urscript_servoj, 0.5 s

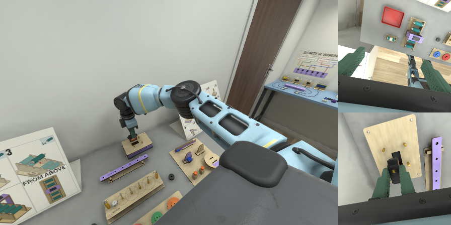R joints 107 14 -118 50 112 -73 -55, 619 -177 99, -1 0 -100, -100 6 1, 19. L joints 4 128 25 102 130 -93 24, 374 400 418, 0 0 -100, 0 -100 0, 110. Torso joints 494. Base. Head -37 35. Camera 116 -53 580, 66 -49 -57, -60 -80 0
servoj([1.8711, 0.2475, -2.0570, 0.8674, 1.9489, -1.2757, -0.9656]) # right
rq_move(211) # right
servoj([0.0783, 2.2414, 0.4276, 1.7743, 2.2629, -1.6220, 0.4231]) # left
rq_move(0) # left
set_torso([0.494])
set_base([0.000, 0.000, 0.0000])
set_head([-0.6405, 0.6090])

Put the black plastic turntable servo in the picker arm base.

servoj([1.8611, 0.2390, -2.0610, 0.8542, 1.9476, -1.2665, -0.9780]) # right
rq_move(255) # right
servoj([0.0810, 2.2409, 0.4279, 1.7740, 2.2636, -1.6239, 0.4231]) # left
set_base([0.000, 0.000, 0.0001])
